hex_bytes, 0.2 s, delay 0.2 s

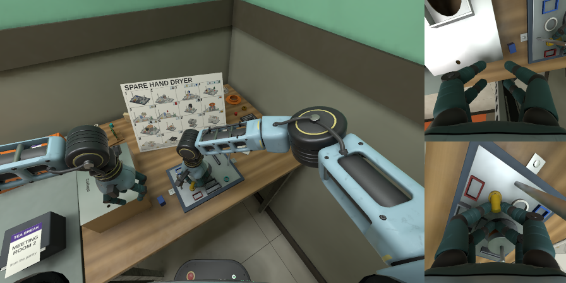R -62 598 297, 0 100 0, -86 0 51, 11, tips 19 -12 130, 19 15 131, -19 6 128, -19 -6 128. L -237 478 193, 0 100 0, 97 0 26, 29, tips 19 23 131, 19 -22 131, -19 -23 131, -19 23 131. Base. Camera 1460, 0 77 63, 100 0 0

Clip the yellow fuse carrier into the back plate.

81D7FF7F0800800800FFF800800800800800800800800800800800800800800800800800800BE3800800800800800800800800800800800800800800800
